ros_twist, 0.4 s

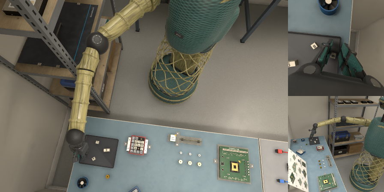R 1091 -19 39, 36 13 -92, 34 -94 0, 28. Base. Camera 874 268 1109, -26 -21 -94, -62 78 0

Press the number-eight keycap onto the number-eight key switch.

twist: {linear: {x: 0.000, y: 0.000, z: 0.000}, angular: {x: 0.00, y: 0.00, z: 0.00}}
gripper: {position: 0.000}
cmd_vel: {linear: {x: 0.000, y: 0.000}, angular: {z: 0.000}}
